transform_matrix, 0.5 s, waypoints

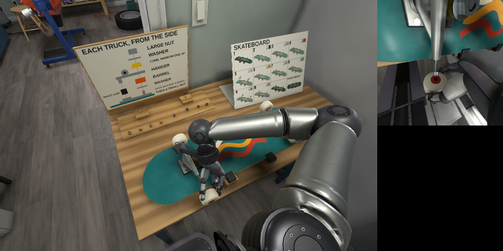R 228 -153 105, -73 49 -47, -2 -71 -71, 48, tips 13 7 104, 20 67 105, 5 68 105, -9 36 47. Base. Head -25 52. Camera 119 -34 635, 56 -26 -79, -42 -91 0
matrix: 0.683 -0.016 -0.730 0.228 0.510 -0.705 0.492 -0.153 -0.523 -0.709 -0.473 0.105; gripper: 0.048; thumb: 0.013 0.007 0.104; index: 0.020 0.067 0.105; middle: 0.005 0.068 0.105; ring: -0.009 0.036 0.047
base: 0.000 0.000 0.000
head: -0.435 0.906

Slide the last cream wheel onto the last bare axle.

matrix: 0.678 -0.023 -0.734 0.239 0.508 -0.708 0.491 -0.152 -0.531 -0.706 -0.469 0.104; gripper: 0.033; thumb: 0.014 0.021 0.104; index: 0.019 0.060 0.105; middle: 0.005 0.060 0.104
